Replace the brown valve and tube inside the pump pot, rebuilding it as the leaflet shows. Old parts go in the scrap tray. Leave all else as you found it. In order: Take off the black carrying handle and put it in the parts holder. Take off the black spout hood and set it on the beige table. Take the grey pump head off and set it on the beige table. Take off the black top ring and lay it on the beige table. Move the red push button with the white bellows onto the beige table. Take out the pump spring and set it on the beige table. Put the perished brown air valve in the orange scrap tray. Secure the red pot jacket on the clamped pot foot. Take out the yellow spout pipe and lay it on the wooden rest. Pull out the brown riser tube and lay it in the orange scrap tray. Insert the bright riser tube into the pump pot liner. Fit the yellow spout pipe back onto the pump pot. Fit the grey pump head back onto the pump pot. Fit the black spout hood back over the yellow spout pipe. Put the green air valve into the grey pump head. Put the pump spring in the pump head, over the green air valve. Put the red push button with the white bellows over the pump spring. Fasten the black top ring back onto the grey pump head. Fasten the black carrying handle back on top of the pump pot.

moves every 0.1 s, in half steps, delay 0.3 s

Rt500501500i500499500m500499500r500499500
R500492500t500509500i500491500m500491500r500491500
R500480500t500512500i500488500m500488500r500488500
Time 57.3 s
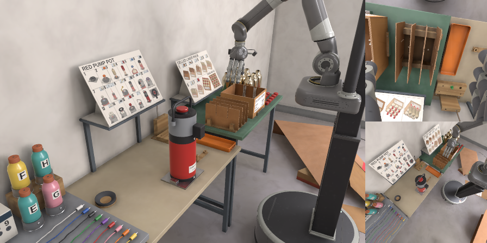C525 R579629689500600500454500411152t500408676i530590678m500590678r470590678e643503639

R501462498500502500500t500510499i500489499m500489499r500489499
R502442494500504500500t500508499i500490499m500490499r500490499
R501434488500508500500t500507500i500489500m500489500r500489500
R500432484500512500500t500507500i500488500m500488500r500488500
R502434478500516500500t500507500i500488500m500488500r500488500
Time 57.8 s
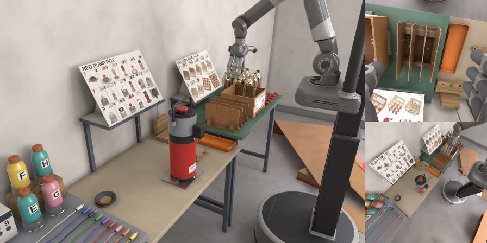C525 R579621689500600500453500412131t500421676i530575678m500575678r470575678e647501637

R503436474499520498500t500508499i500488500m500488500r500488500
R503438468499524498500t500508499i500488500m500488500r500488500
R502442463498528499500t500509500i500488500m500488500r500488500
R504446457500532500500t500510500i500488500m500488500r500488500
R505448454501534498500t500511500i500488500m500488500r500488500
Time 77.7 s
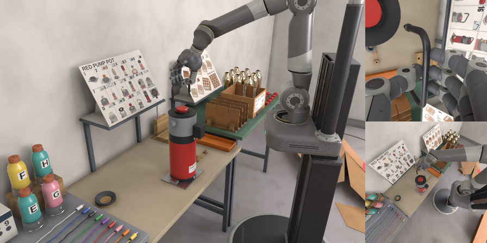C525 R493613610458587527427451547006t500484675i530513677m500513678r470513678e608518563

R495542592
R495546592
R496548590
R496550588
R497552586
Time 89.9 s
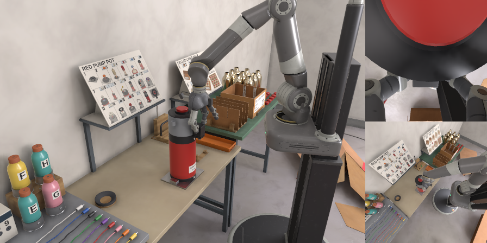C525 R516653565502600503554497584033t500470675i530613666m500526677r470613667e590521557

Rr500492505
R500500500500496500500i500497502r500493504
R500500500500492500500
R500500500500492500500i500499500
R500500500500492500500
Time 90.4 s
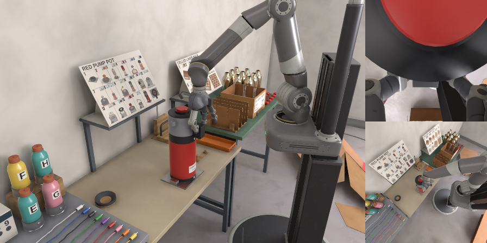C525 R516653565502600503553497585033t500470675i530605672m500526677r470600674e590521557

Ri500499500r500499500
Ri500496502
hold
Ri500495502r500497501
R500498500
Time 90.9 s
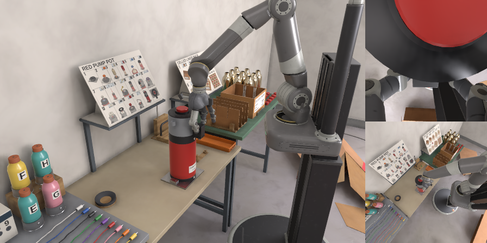C525 R516653565502600503548497587033t500470675i530602673m500526677r470598675e590521557

R500490500i500497501
R502478501i500497501
R507460498
R509446496
R515440504
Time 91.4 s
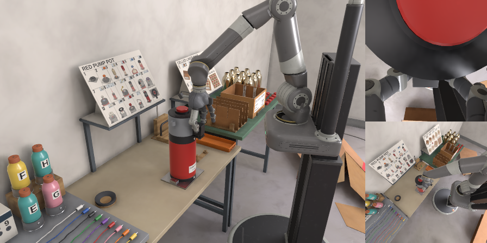C525 R516651565502600503549497587033t500470675i530596676m500526677r470595676e592521557

R524448519
R534478549
R543508576501502498500
R546522590
R546524590
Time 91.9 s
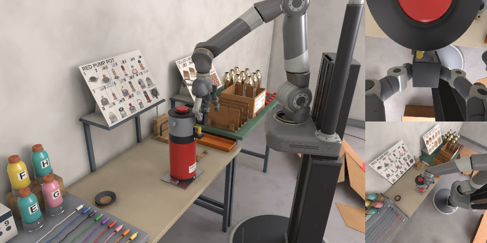C525 R521638570501600503548497587033t500470675i530595676m500526677r470595676e605518560

R548522588500502500500
R546522590
R539528592502502499500
R529534591502502499500
R512542591
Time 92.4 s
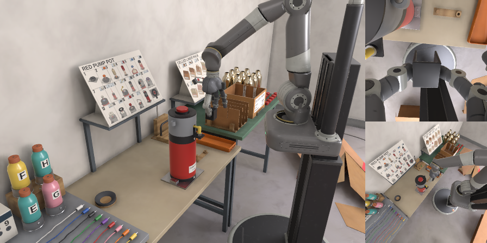C525 R535645595501600502550497587033t500470675i530595676m500526677r470595676e608518563

R494546588502502501500
R472554579502504501500
R454558568
R437560553502502501500
R427560540
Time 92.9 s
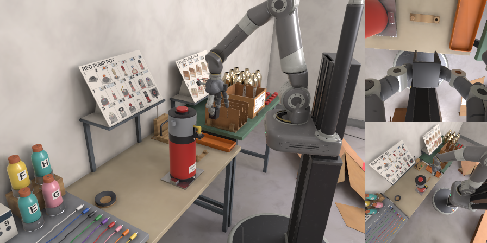C525 R536657619502600502552497586033t500470675i530595676m500526677r470595676e590522569

R421560530502502501500
R420562526
R423568522501502502500
R428572521
R434578519
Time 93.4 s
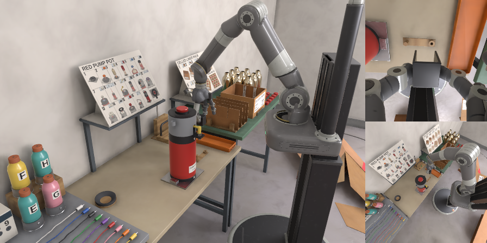C525 R518674631503600502553496585033t500470675i530595676m500526677r470595676e564535578

R444586516
R453592514501502502500
R462594510
R471590508
R478582504
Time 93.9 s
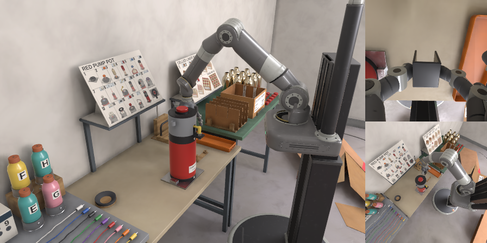C525 R502696637504600503554496584033t500470675i530595676m500526677r470595676e546555587

R487564501
R494546498
R497532497
R499524498t500522492m500466486
R499512498t500508498m500488497
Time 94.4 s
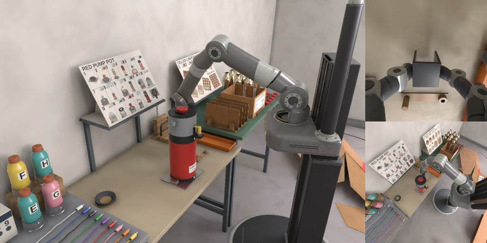C525 R497716639503600503554496584033t500470675i530595676m500526677r470595676e537570592

Rt500499500m500501500
Rt500498500m500502500
R498500499t500497500m500502500
Rt500496500m500503500
R500500500t500492500i500514493m500508500r500514492
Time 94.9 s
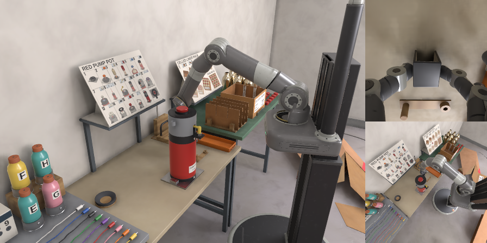C525 R497720638502600503554496584038t500468675i530595676m500529678r470595676e537572593

Rt500494500i500517491m500507500r500517491
Ri500517490r500517490
Ri500516489r500515490
Ri500513490r500513490
Ri500509493
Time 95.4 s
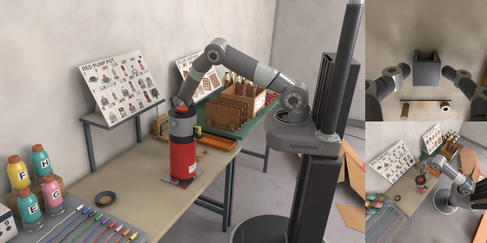C525 R497720638502600503554496584052t500461675i530610668m500537678r470611668e537572593

Rr500505496
Ri500504496
Ri500503497r500501499
R500498500
R500488500i500504496
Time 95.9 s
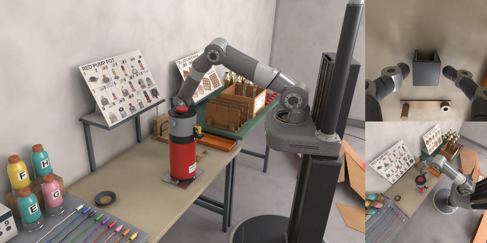C525 R497720638502600503554496584053t500461675i530623659m500537678r470625657e537572593

R500472500t500495500i500504496m500505500r500503497
R502450499t500487500m500513500
R505432497t500479500m500520500
R514424496500498500500t500474500m500525500
R522420494500494500500t500474500m500526500
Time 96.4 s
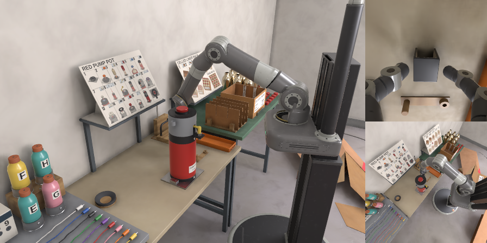C525 R497713638502600503554496584063t500457675i530622659m500542678r470622660e538568591

R531422492500492500500t500471500m500527500
R538424490498490499500t500481500
R545428488499486498500t500489500
R549430489501486498500t500493499e558440487
R549432487501486498500m500501500
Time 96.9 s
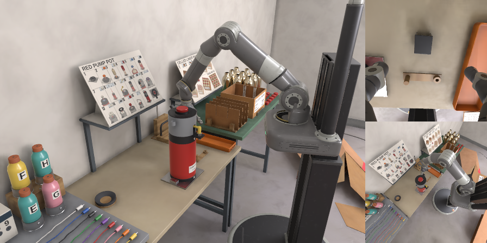C525 R504692636501600503549497587140t500419676i530622659m500582679r470622659e550550585

R549432487499486498500t500498500
R549430487499484498500
R547430486499484498500
R543430481499484498500
R536428475499484498500
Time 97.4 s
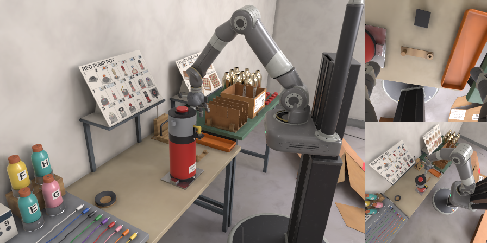C525 R517673632501600504536496593149t500413676i530622659m500585678r470622659e567534580

R528426468501484498500
R518426464501482498500
R506428456499482498500
R495430451499482498500
R484436446499482498500
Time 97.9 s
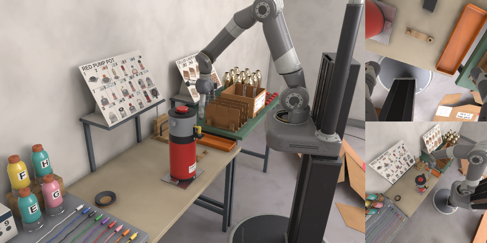C525 R526652625500600505521495598149t500413676i530622659m500585678r470622659e587523572

R474442443499482498500
R464448442499484498500
R458454441498486499500
R453458439500486500500
R453460439500486500500
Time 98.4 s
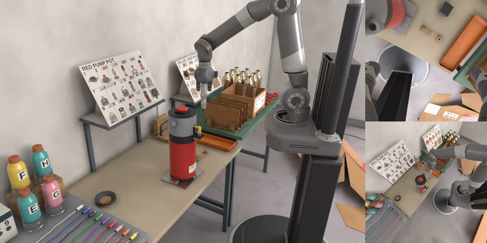C525 R521635610500600504505496600149t500413676i530622659m500585678r470622659e598519566

R451460439498486499500
R452462441498486499500
R450466440500486500500
R451474439500486500500
R454500442500486500500
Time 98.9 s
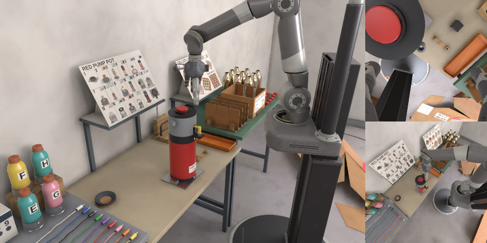C525 R508624593499600504491496600149t500413676i530622659m500585678r470622659e597519563

R458532449500488500500
R472558467498492499500
R486570482
R497556495
R500536500
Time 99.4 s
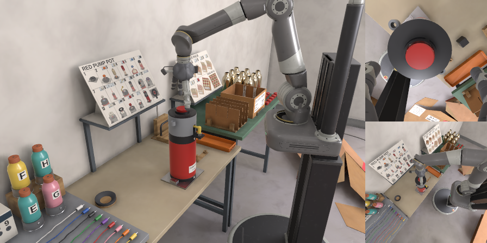C525 R496627579500600505480496598149t500413676i530622659m500585678r470622659e587522561

R502516501
hold
hold
hold
hold
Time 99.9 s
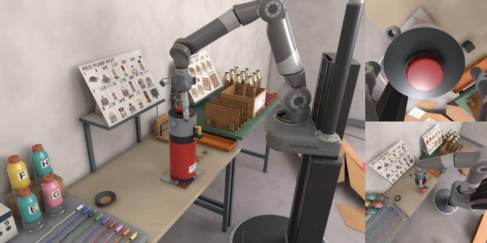C525 R496636578500600504480496598149t500413676i530622659m500585678r470622659e583523561

R500510500
R500520500
R500522500
R500520500
R500512500
hold
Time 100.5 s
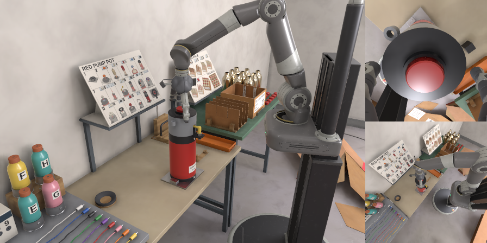C525 R496639578500600504480496598149t500413676i530622659m500585678r470622659e582524561

hold
Rt500505500i500503497m500496500r500502498
Rt500513500m500488500
hold
Rt500505500m500489500r500503497
Rt500500501i500503497m500494501
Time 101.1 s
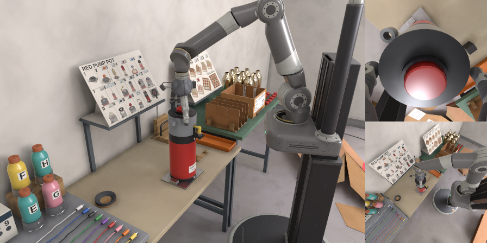C525 R496641578499600504480496598137t500419676i530621660m500579679r470621660e581524561

Rt500511504i500500499m500477503r500500499
Rt500524505i500497503m500462502r500497503
Rt500530504i500494505m500457500r500494505
Rt500532502i500494505m500455498r500494505
Ri500493505r500493505
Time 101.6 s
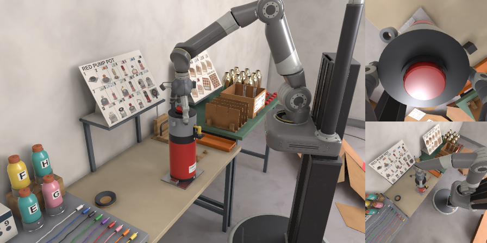C525 R496641578499600503480496598129t500420677i530618663m500572679r470618663e581524561

Rt500530502i500495504m500454498
Ri500496503r500496503
Rr500495503
hold
R502500501r500498501
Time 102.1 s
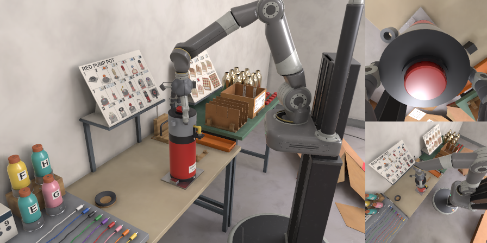C525 R496641578500600504480496598128t500421676i530610669m500573679r470610669e581524561

R502498499r500497501
R502496499r500496502
R502492501
R502490501r500495503
R502486499
R502484499
R502486501
R498494499
hold
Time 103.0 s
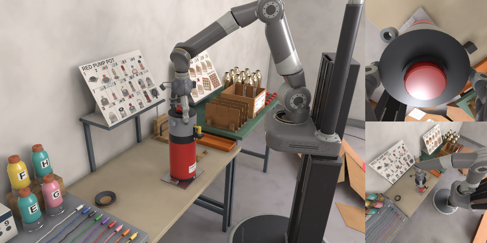C525 R496640578499600504480496598128t500421676i530608670m500573679r470599675e582524561

R500498500
hold
hold
R502486501
R500470500
R499450498
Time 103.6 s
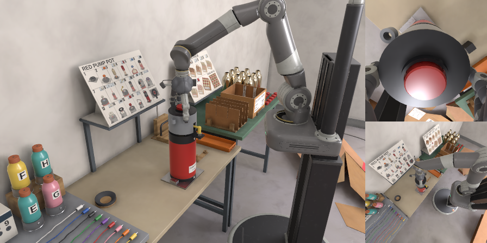C525 R496639578499600504480496598128t500421676i530608670m500572679r470598675e583524561

R493440494
R469450471
R442468447
R426486432
R424496429
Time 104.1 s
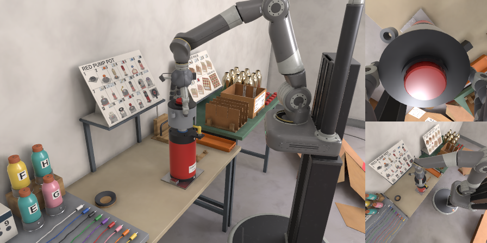C525 R495627577499600504480496598128t500421676i530608670m500573679r470598675e585523560

R429512433
R431530435
R434548438
R440562446
R447570452
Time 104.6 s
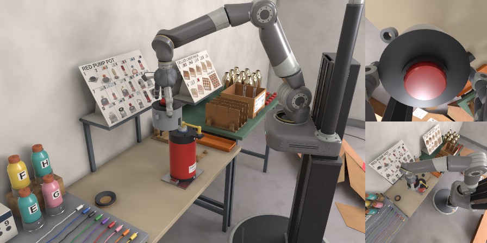C525 R475627559500600504480496598128t500421676i530608670m500572679r470598675e567531555

R449576459
R451582468
R453588481
R458592495
R462594504
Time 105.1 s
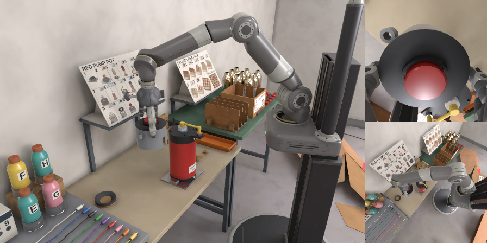C525 R459646545501600504480496598128t500421676i530608670m500572679r470598675e550545549

R465596513
R470596519
R471596523
R471594523
R471594523
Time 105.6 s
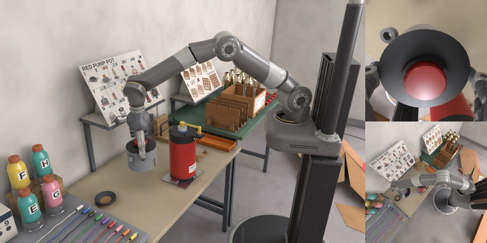C525 R448672545501600504480496598128t500421676i530608670m500572679r470598675e536563549

R473588522
R479572517
R484552512
R492536508
R496526505
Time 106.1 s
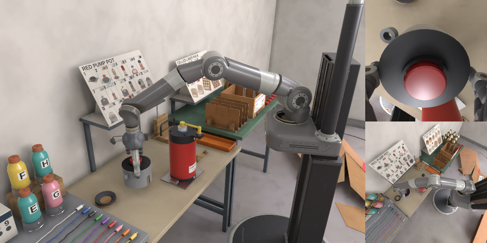C525 R440697550501600504480496598128t500421676i530608670m500572679r470598675e526583551

R499522504
R499520502t500523503m500465500
R499512502t500508502m500488502
Rt500499500m500501500
Rt500498500m500502500
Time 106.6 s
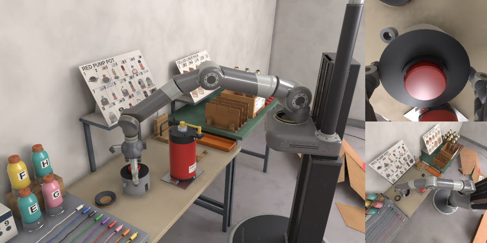C525 R438707551500600504480496598128t500421676i530608670m500573679r470598675e524589551

Rt500497500m500503500
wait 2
Rt500501500i500506496m500503500r500510494
Rt500501500i500507495m500503500r500515491
Rr500515490
Ri500506496m500501500r500514490
